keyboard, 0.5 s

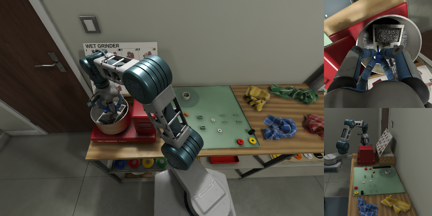R -255 559 441, 0 100 0, -43 0 90, 19, tips 0 -18 157, 20 0 157, 0 19 157, -20 0 157. Base. Camera 775, 0 79 62, 100 0 0

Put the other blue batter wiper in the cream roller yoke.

> f28 s2 q2 x15
